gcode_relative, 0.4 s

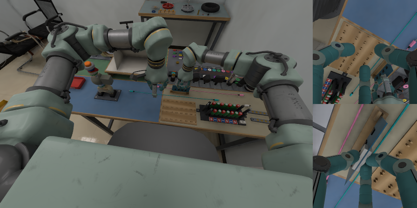R 573 -91 76, 0 0 -100, -100 0 0, 7, tips 0 -17 147, 7 6 145, -7 6 144. L 404 56 221, 0 0 -100, 50 87 0, 33, tips 0 24 146, 21 -12 146, -22 -13 147. Base. Camera 95 10 615, 51 7 -86, 14 -99 0

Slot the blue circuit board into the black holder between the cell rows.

T1 G91 G1 X-25.4 Y-52.1 Z59.7 A0.0 B0.0 C0.0 S0.0
T1 M100 (index) -4.0 2.5 -0.9
T1 M100 (middle) 4.6 1.1 -1.6
T2 G91 G1 X0.0 Y0.3 Z0.0 A0.0 B0.0 C0.0 S33.2
